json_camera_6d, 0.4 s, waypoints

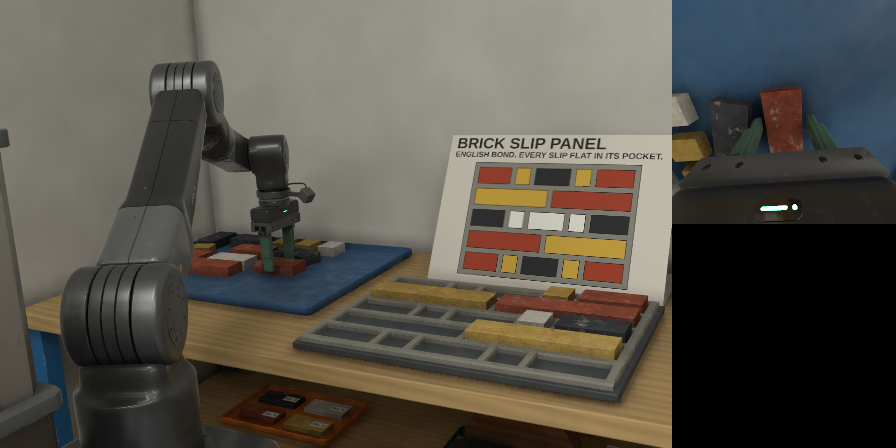R -117 77 1600, 7 97 22, -51 22 -83, 62. Base. Camera 440, -6 -97 -22
{"arm": {"position": [-0.117, 0.077, 1.600], "rotation": [0.856, 0.056, -0.513, -0.512, 0.221, -0.830], "gripper": 0.062}, "base": [0.000, 0.000, 0.000]}

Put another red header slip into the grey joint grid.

{"arm": {"position": [-0.117, 0.077, 1.600], "rotation": [0.856, 0.055, -0.514, -0.512, 0.219, -0.830], "gripper": 0.040}, "base": [0.000, 0.000, 0.000]}
